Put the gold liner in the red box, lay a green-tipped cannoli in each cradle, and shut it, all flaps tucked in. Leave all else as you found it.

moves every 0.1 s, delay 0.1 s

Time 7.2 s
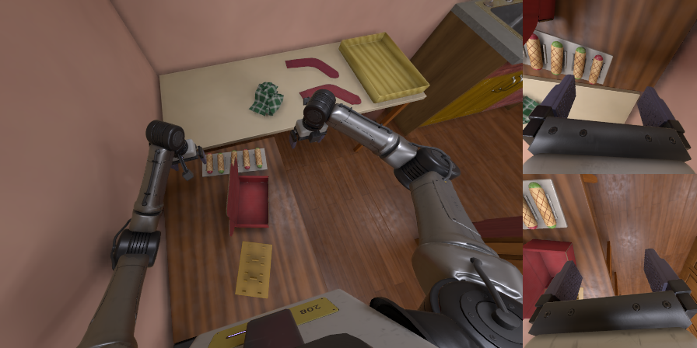C569 R541647341500600500597500526094e607609294 L432652321500600500403500474094e412634247

hold
R500498500 L500498500
R500493500e500493500 L500493500e500493500
R500486500e500486500 L500486500e500486500
R500480500e500480500 L500480501e500480500
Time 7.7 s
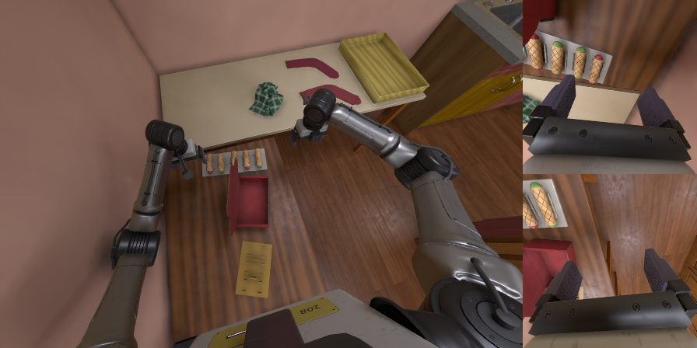C569 R541646341500600500597500526094e607608294 L432650321500600500403500474094e412634247

R500476500e500478501 L500475500e500478501
R500473500e500477501 L500473500e500477502
R500476500e500478501 L500476500e500478501
R500480500e500479500 L500480500e500479500
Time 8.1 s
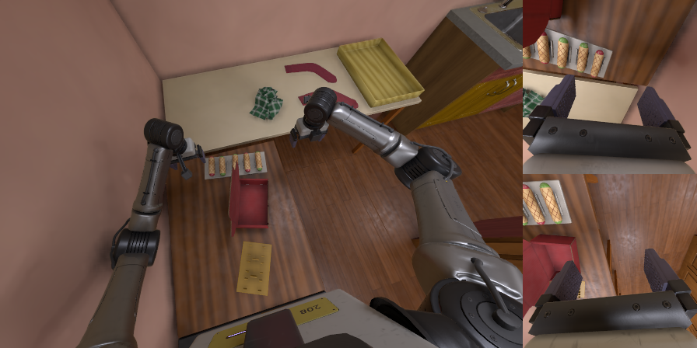C570 R542648341500600500596500527094e609612295 L433653320500600500404500473094e414638246

R500481500e500479500 L500481500e500479499
R500478500e500479500 L500479500e500478500
R500478500e500479500 L500478500e500478500
R500479500e500479500 L500478500e500479500
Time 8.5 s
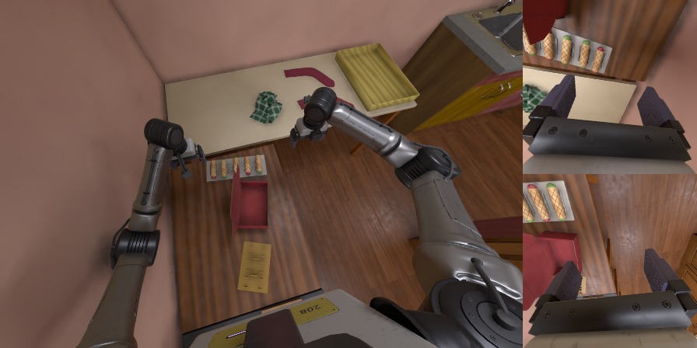C569 R541645342500600500596500528094e609608297 L433649320500600500404500472094e414633246

R500481500e500479500 L500480500e500479500
R500479500e500479500 L500479500e500479500
R500478500e500479500 L500479500e500479500
R500479500e500479500 L500479500e500479500
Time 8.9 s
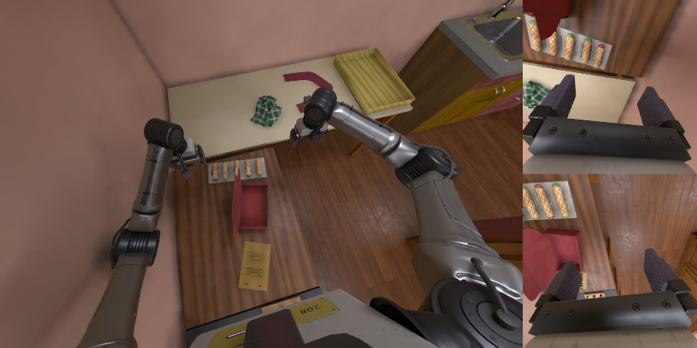C569 R545641342500600500596500527094e612605296 L436645320500600500404500473094e416630247

R500483500e500480499 L500483500e500480499
R500489500e500484499 L500489500e501483498
R500495500
hold
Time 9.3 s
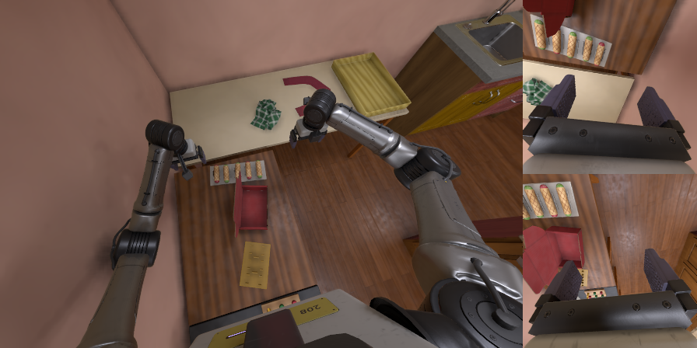C569 R544643335500600500597500526094e610605288 L435647315500600500403500474094e415630241

hold
hold
hold
L500499500
R500500500 B501500495
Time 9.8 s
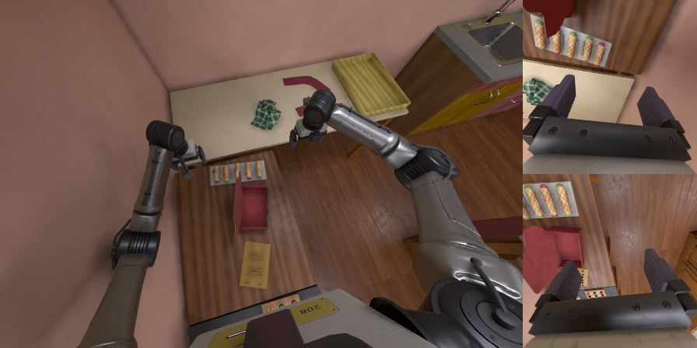C569 R541647341500600500596500527094e608608295 L432651319500600500404500473094e413634245

B504500487
B507500478
B510500470
B512501462
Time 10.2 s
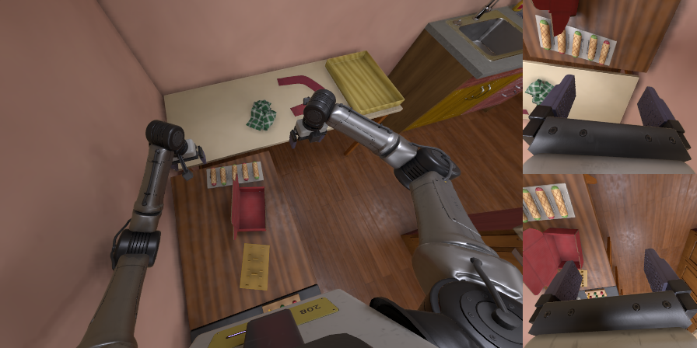C569 R542647341500600500597500525094e608608295 L433651321500600500403500475094e413634246

B514501454
B517501447
B520502440
B522504434
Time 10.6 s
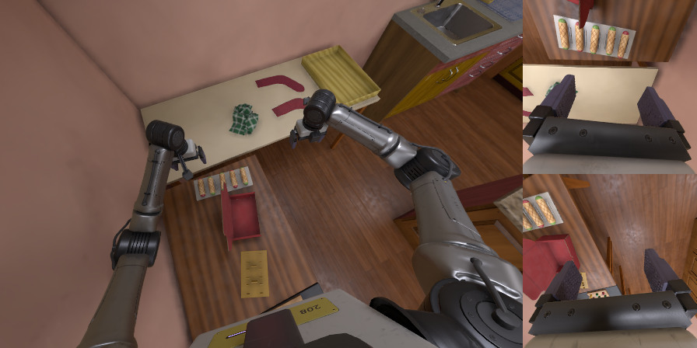C569 R545644341500600500597500524094e609606294 L436649323500600500403500476094e414631247

B524505428
B526507424
B527509420
B528510418
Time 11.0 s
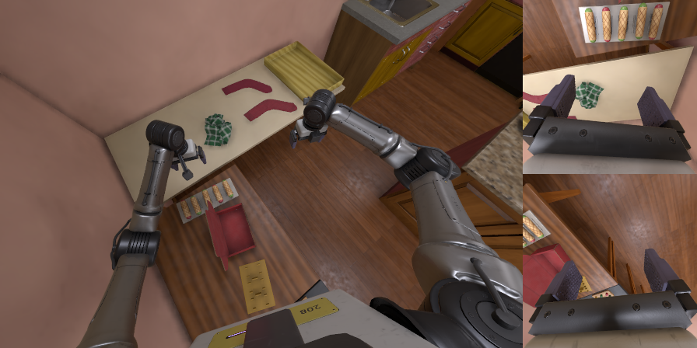C569 R547645340500600500597500523094e611607292 L438650323500600500403500477094e415632246

B528512415
B527515414
B526517414
B526518415
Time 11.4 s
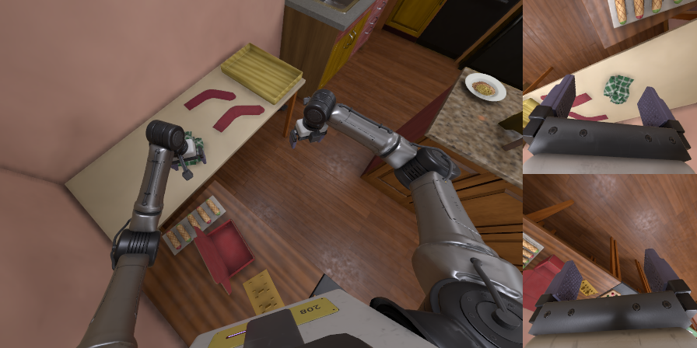C569 R545647343500600500597500523094e609609297 L436652325500600500403500477094e414634248

B524518416
B521519418
B518520422
B517519426
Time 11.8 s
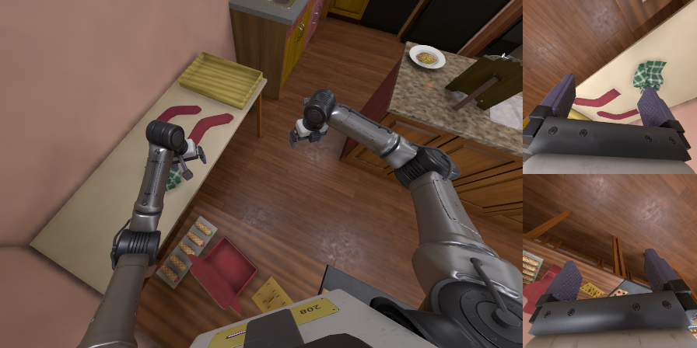C569 R546647346500600500597500523094e610608299 L437651328500600500403500477094e415634251

B515518431
B512517437
B509516444
B507514451
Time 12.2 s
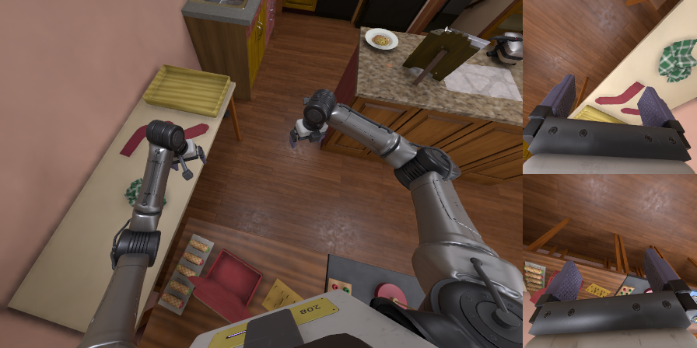C569 R543648340500600500597500525094e608609294 L434652320500600500403500475094e413634244

B506512458
B505509465
B503507474
B502505483
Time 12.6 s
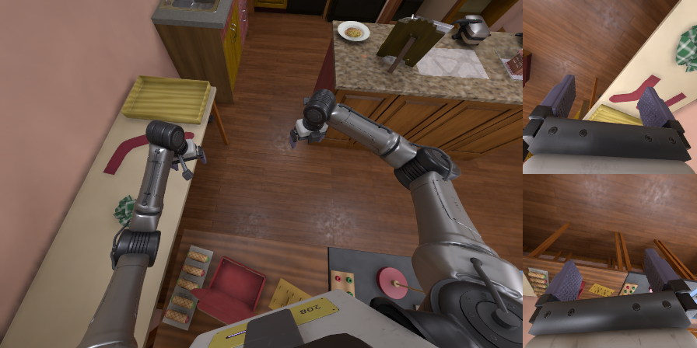C568 R545647339500600500597500525094e610609292 L435652320500600500403500475094e414634246

B501502492
hold
hold
hold
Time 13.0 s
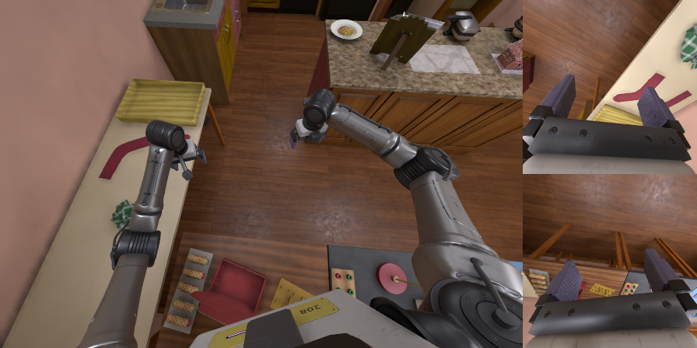C569 R541648337500600500597500525094e607609289 L431652318500600500403500475094e411635245

hold
hold
R500505488500497500494
R500510475500494500500
R500517461500489500500
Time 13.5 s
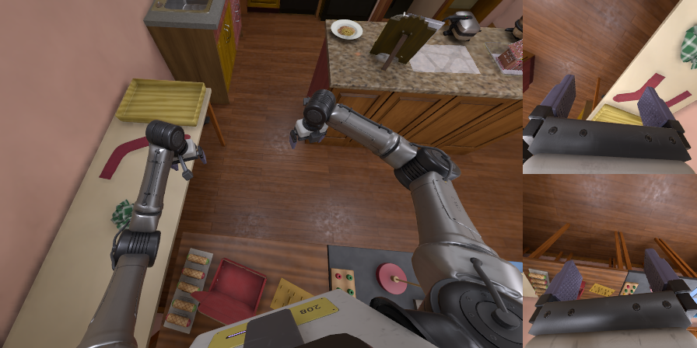C569 R541648336500600500597500526094e607609289 L431652318500600500403500475094e411635244

R500519453500484500500
R500522447500480500500
R500522446500478500500
R500522446499476500500
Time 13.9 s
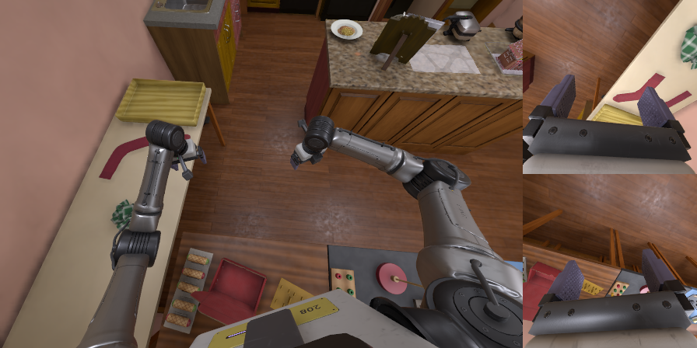C569 R540656317500600501589500546088e614613282 L431652318500600500403500475094e411635244

R499522446499474500500
R499523446500473500500
R499523446500473500500
R499523446499473500500
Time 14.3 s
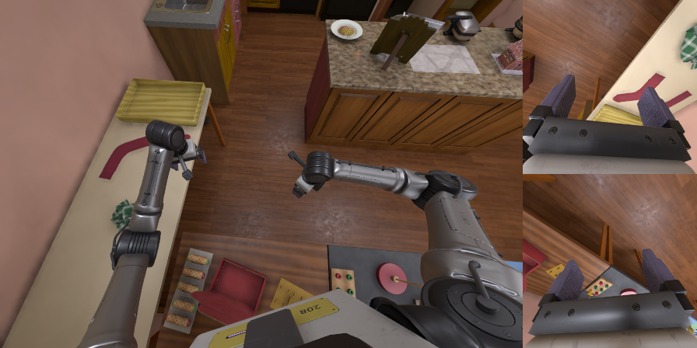C569 R540665295500600501566500575088e619616275 L431652318500600500403500475094e411635244

R499523447499472500500
R499523447500472500500e500510490
R499523447500472500500
R498523448500473500500
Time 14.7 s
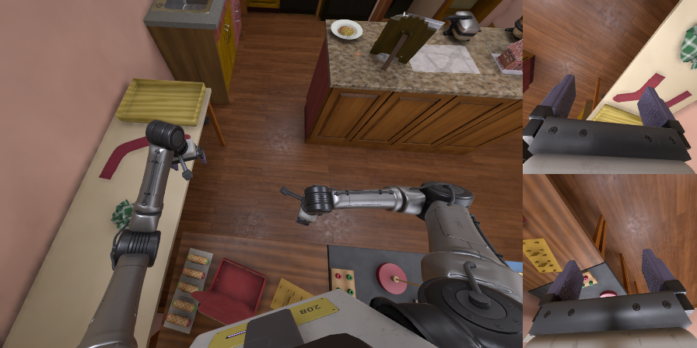C569 R539675272500600500531500595088e620620269 L431652318500600500403500475094e411635245

R498524447499473500500
R499525447500474500500
R499525448500474500500
R499526448500475500500
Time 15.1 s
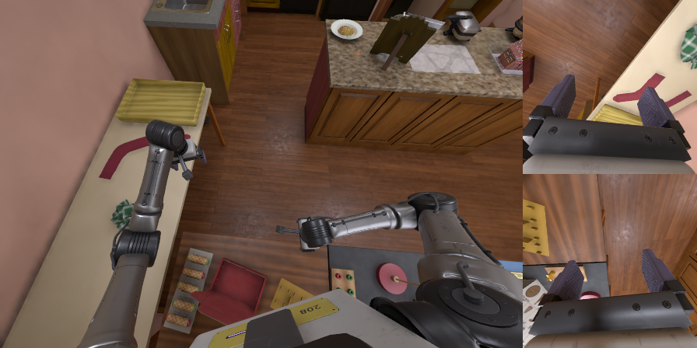C569 R538684253500600500497500600088e618628264 L431652318500600500403500475094e411635245

R499526448499476500500
R499526448499476500500
R499526448500477500500e482521485
R499527449500478500500
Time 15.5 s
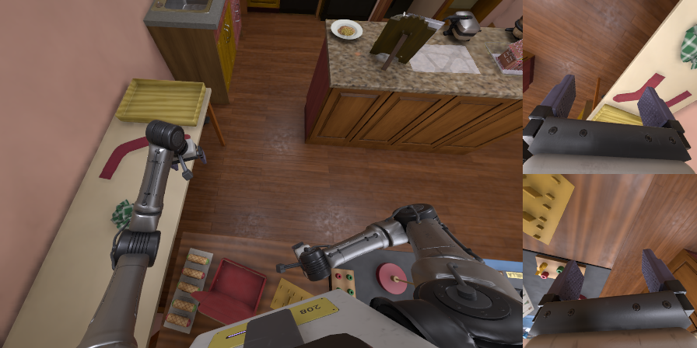C569 R537696228500600500458500591088e613636257 L431652318500600500403500475094e411635245

R500527449500478500500
R500528449500478500500
R499528449500478500500
R499528451500479500500
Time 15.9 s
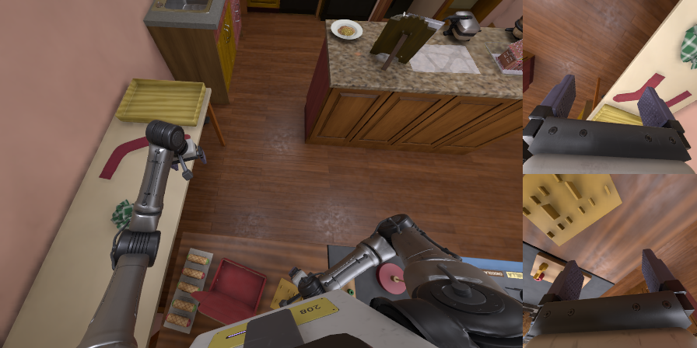C569 R536708207500600500431499572088e604645249 L431652318500600500403500475094e411635245

R500528453500480500500e474518481
R500524463499484500500
R500519474499489500500
R500510487500495499500
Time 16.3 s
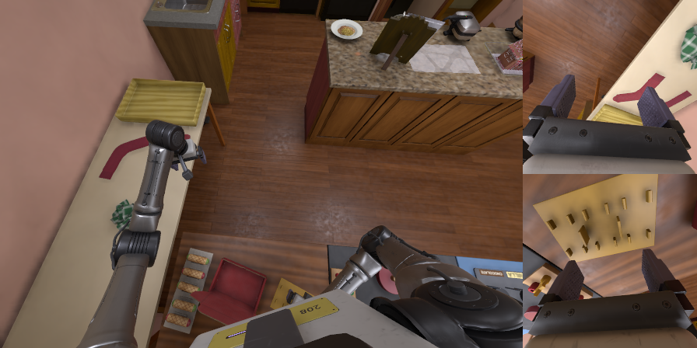C569 R536719187499600500413499550088e594653241 L431652318500600500403500475094e411635245

hold
R500500500500500500500
hold
hold
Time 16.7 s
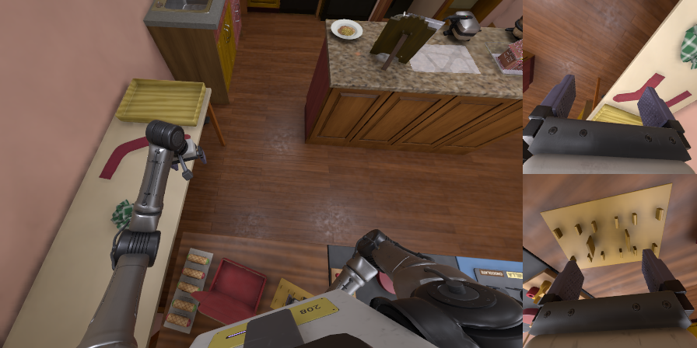C569 R536722184500600500411500546088e592654239 L431652318500600500403500475094e411635245

R498510497500500500497
R496521494
R496526494
R497524497499500500497
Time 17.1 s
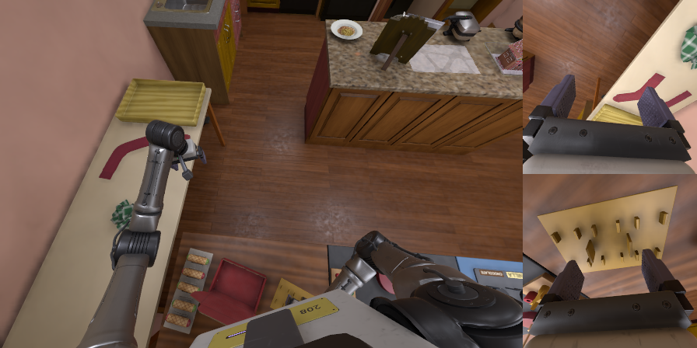C569 R535726183500600500411500546085e590655237 L431652318500600500403500475094e411635244

R499520499
R499514499500500500497
R500507500
R501503501500500500497
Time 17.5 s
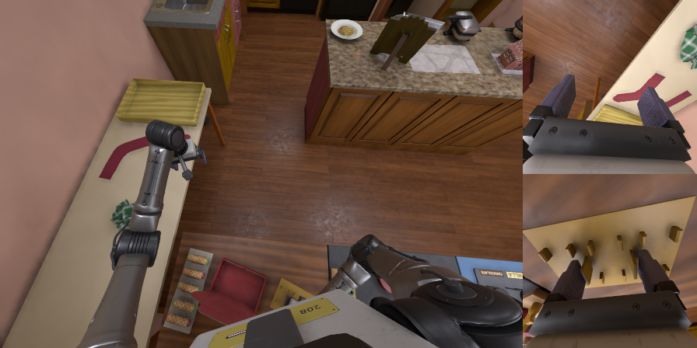C569 R534735182500600500411500545079e587656235 L431652318500600500403500475094e411635245

hold
R500500500500500500497
hold
R500500500500500500497
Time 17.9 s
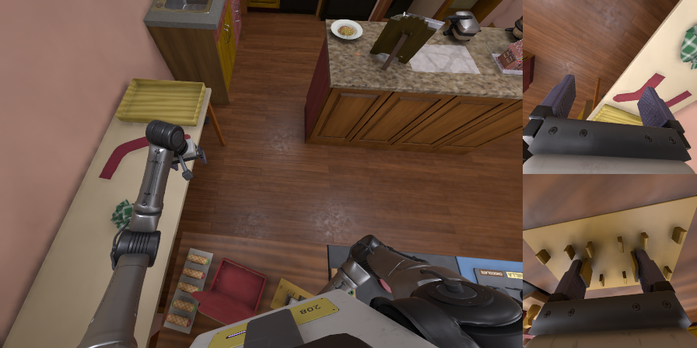C569 R534735182500600500411500545073e587656235 L431652318500600500403500475094e411635244

hold
R500500500500500500497
hold
R500500500500500500497
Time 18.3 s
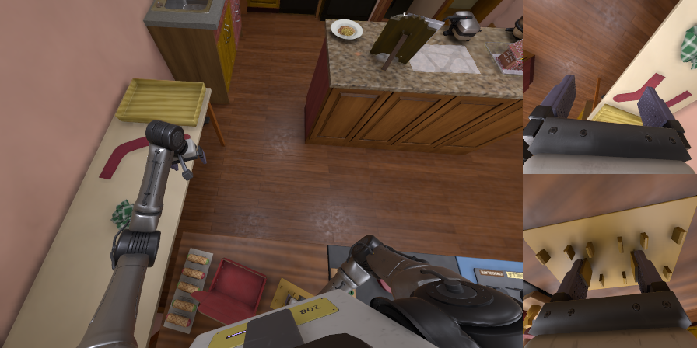C569 R534735182500600500411500545068e587656235 L431652318500600500403500475094e411635244

hold
R500500500500500500497
R500500500500500500497
R500500500500500500497
R500500500500500500497
R500500500500500500497
R500498500500500500497
R499487500500500500497
R498475501500500500497e504497507
R491462504500499500497e501497511
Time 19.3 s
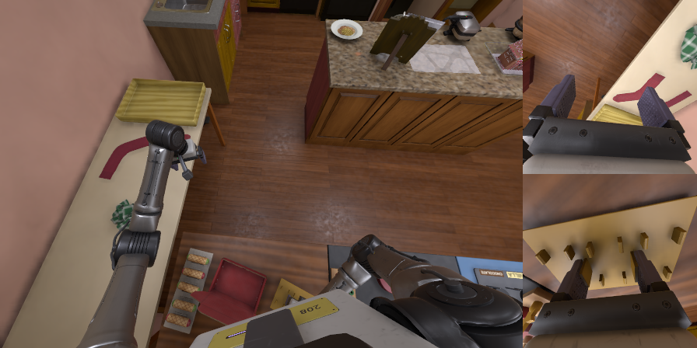C569 R534732182500600500411500546068e588656235 L431652318500600500403500475094e411635245

R481456509500497500497e495498514
R470458517500496500497e486500516
R462466523500496500497e477502517
R455476526500497500497e469503516
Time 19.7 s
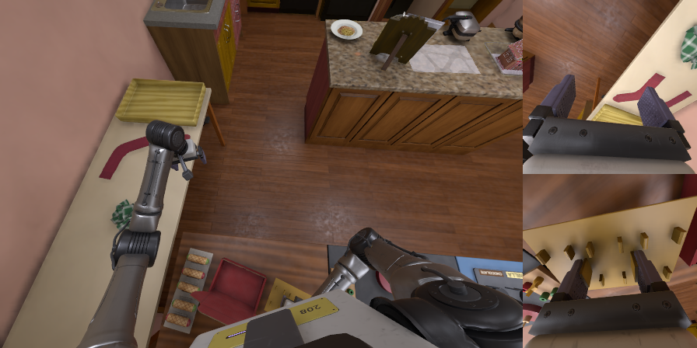C569 R525715187500600500409500542068e586655241 L431652318500600500403500475094e411635244

R451484524500497500497
R448490522500497500497
R446495520500498500497
R445499518501499500497
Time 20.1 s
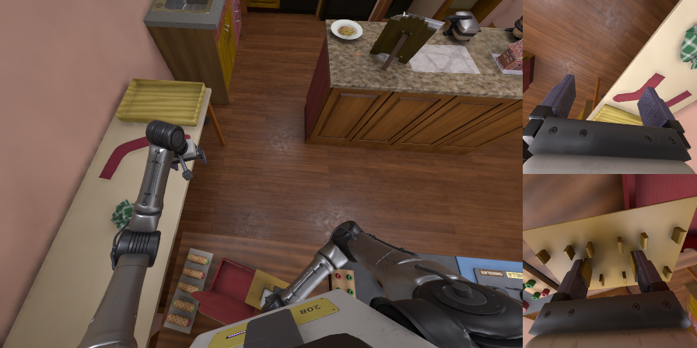C569 R508709196500600500408500538068e572657247 L431652318500600500403500475094e411635244

R444502515
R444504512
R447506510
R457508506
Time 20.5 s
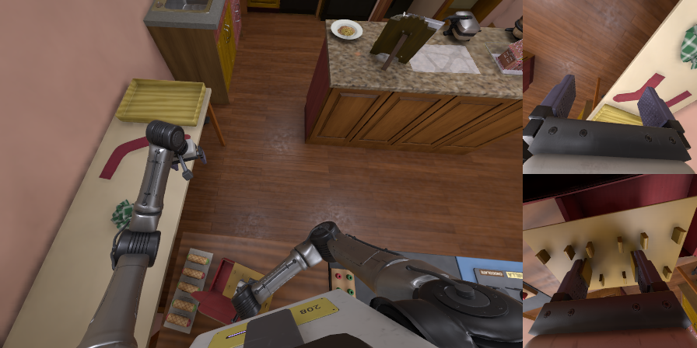C569 R482710204501600500407500538068e553657247 L431652318500600500403500475094e411635244

R470508503
R485505501
hold
R501500500
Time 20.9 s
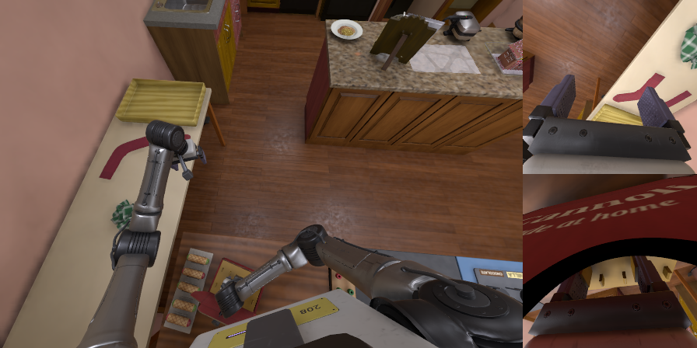C569 R471713205500600500407500538068e542656244 L431652318500600500403500475094e411635244

hold
hold
hold
R499509497
R498519494499499500500
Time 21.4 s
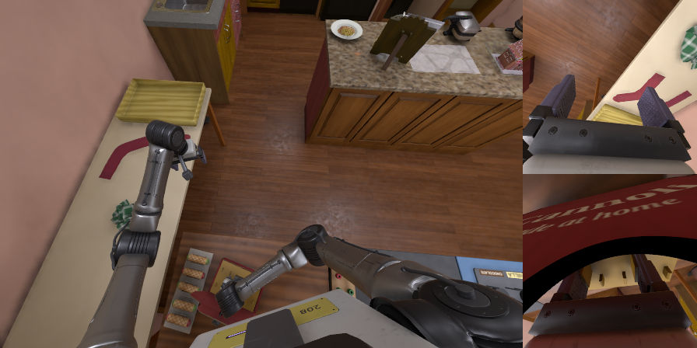C569 R471713205500600500407500538068e542656244 L431652318500600500403500475094e411635244

R498527494
R499529498
R500529500500500501497
R500527500
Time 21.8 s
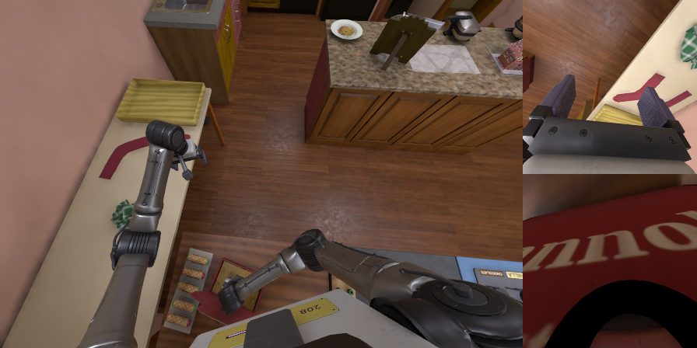C569 R471724204500600500407500537068e541657241 L431652318500600500403500475094e411635244

R501522501
R500516500
R500512500
R500509499500500500512
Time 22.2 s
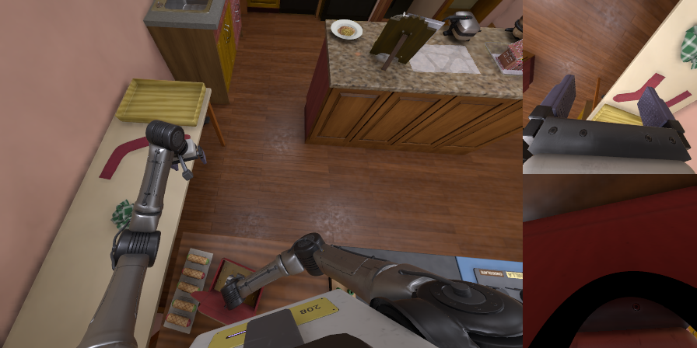C569 R471733204500600500407500537068e540657238 L431652318500600500403500475094e411635244

R500505500
hold
hold
hold
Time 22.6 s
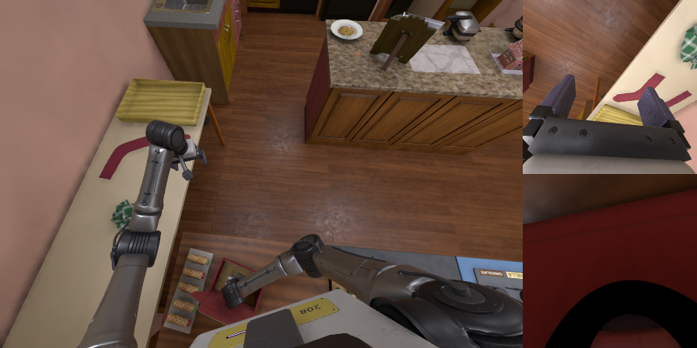C569 R471735204500600500407500537076e539657236 L431652318500600500403500475094e411635244

hold
hold
hold
Le494496500
Le482489501
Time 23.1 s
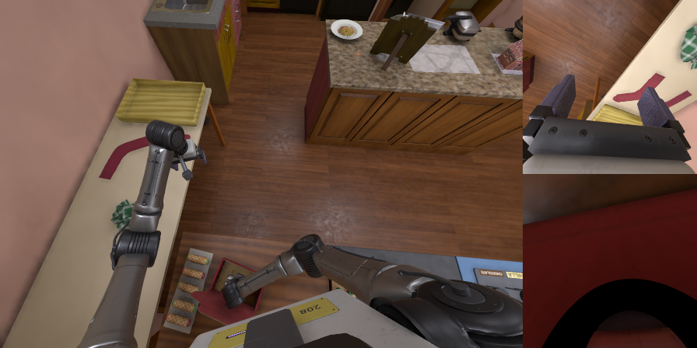C569 R471735204500600500407500537080e539657237 L431652318500600500403500475094e411635244

Le474482502
Le472478503
Le474476503
Le476475504
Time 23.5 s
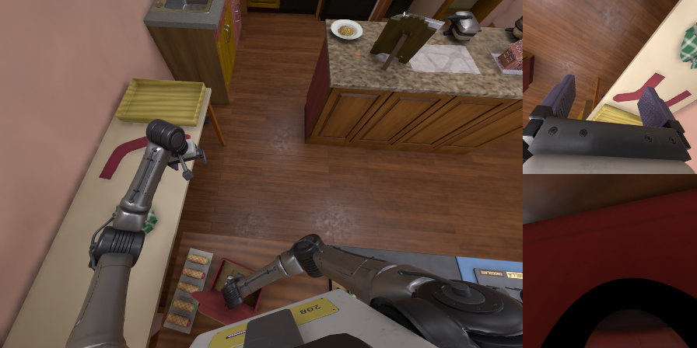C569 R471735204500600500407500537080e539657237 L431652318500600500403500475094e402628245

Le477473505
Le479473505
Le483475505
hold
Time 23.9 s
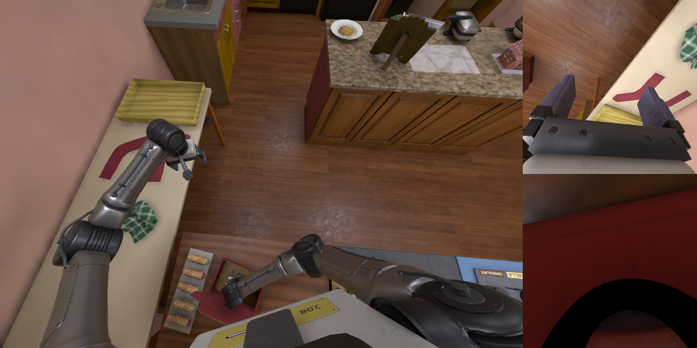C569 R471735204500600500407500537080e539657237 L431652318500600500403500475094e392617247

hold
hold
R500489500e500499507 L498507490500505500460
R500477500500500500460 L495515479500511500460
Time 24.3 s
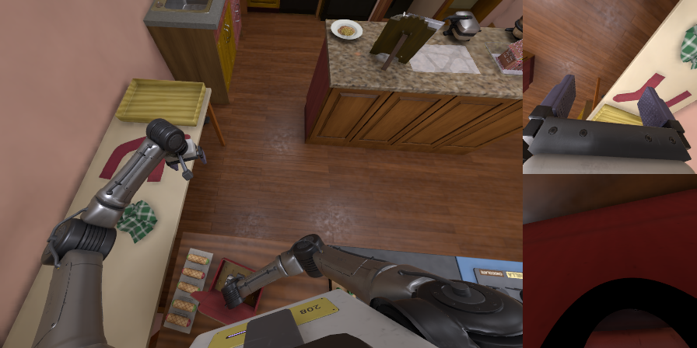C569 R471735204500600500407500537080e539657237 L431652318500600500403500476094e390614248

R500466500500500500460 L493523466500519500460e480504473
R501460500500502499460 L492526459500525500500
R508457502500509500500 L490528456500528500460
R517457504500518500460 L491529455500528500462
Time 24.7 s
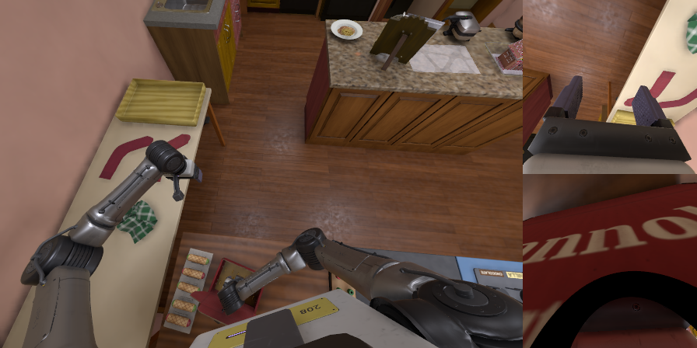C569 R471722204500600500407500537075e541657242 L428660306500600500400500500075e383615238

R528461503500524500460 L492529455499528500500
R533465500500526500463 L491528456499529500500
R537469494500527500500 L491529456500529500500
R538471490500527500500 L492530455500528500500
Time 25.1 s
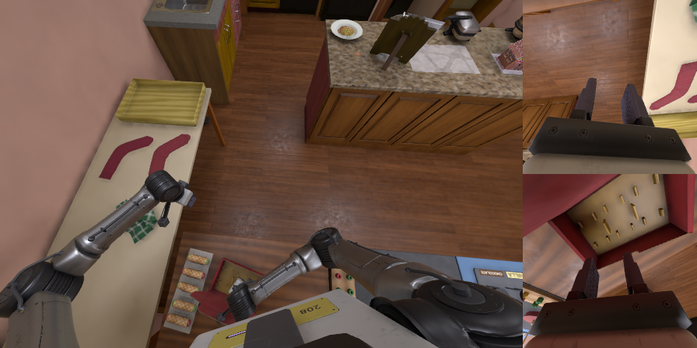C569 R482704204499600500426499567034e554658242 L424674285500600500411500545037e374616224

R538473485500527500500 L493531453499528500500
R538476481500527500500 L493531454500528500500
R537477477500527500500 L494533454500529499500
R536478473500527501500 L494534453500529500500
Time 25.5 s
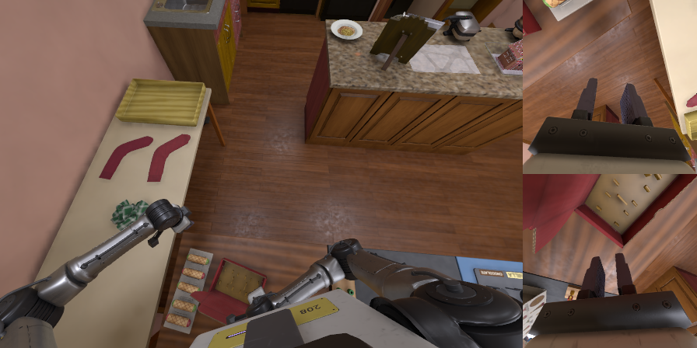C569 R498693197498600500456499590020e570660233 L420687266500600500436499577037e369615210

R534480471500527501500 L495535454500528500500
R533482468500527500500e532494463 L496536455500528500500
R531484465500527500500e529492462 L497537457500528500500
R529486463500526500500e529489461 L497538458500528500500
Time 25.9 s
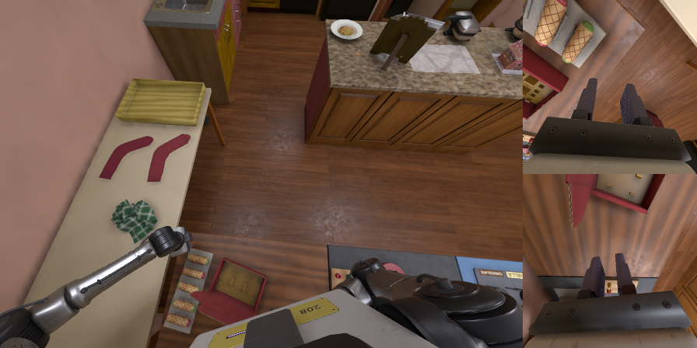C569 R512684185497600501494499600020e584659218 L418702247500600500473500596037e366614200

R527489460499526500500e528487460 L499538461499528500500
R525491460499524501500 L500536467500527500500
R519494467500518501500 L501528479500522500500
R513496475500512500500 L501519487500516500500
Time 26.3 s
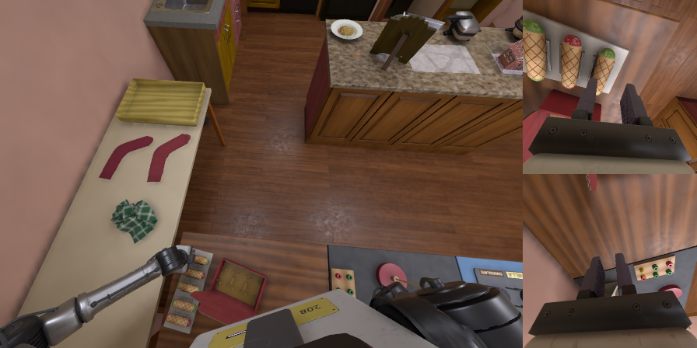C569 R523680168497600501530500595020e596653202 L418717231500600500513500599037e368617195

R506499487500506500500 L500509496500509500500
hold
hold
hold
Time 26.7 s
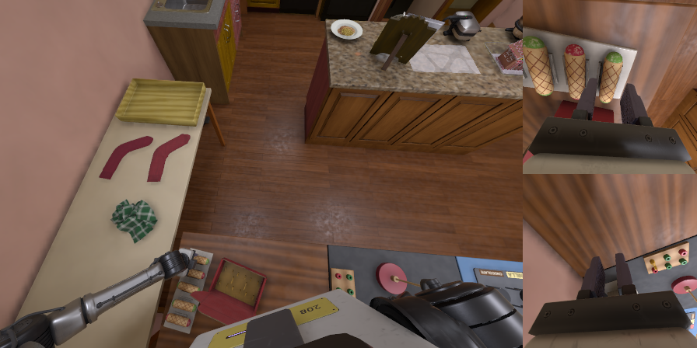C569 R525679163497600501537500593020e599650196 L418721229500600500524500597037e369619195

L505509499
L509518498e510513507
L510523497e512516508
L505522499
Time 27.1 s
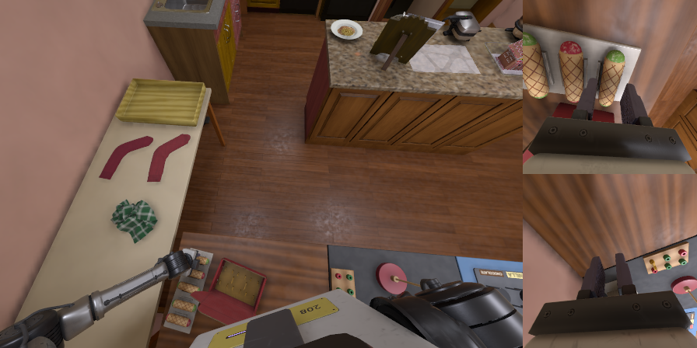C569 R525679163497600501537500593020e599650196 L420726229500600500524500597037e371622196

L502519499500499501500
L501514500
L500508500
hold
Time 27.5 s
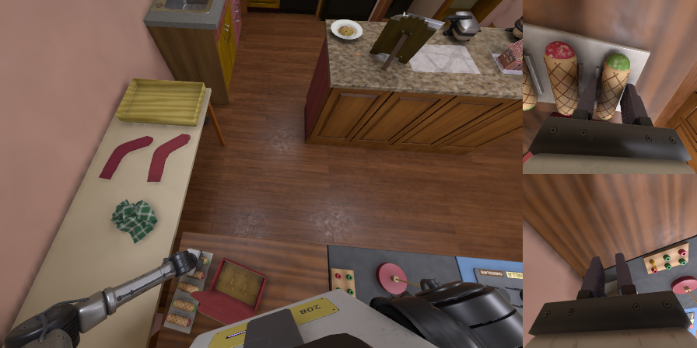C569 R525679163497600501537500593020e599650196 L421733229500600500523500597037e375627198

hold
L500499500500500500497
L500500500500500500496
hold
L500500500
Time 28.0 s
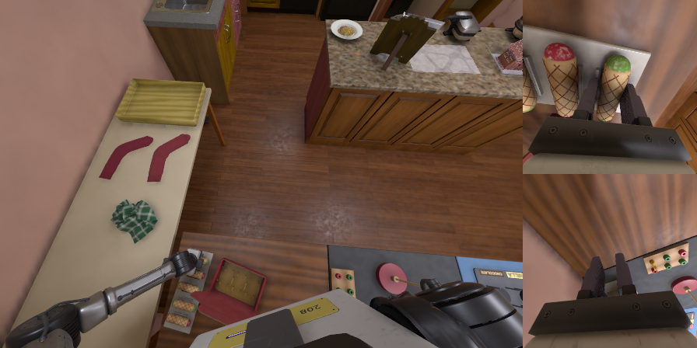C569 R525679163497600501537500593020e599650196 L421733229500600500523500597033e375627198

L500499500500500500497
hold
L500500500500500500497
hold
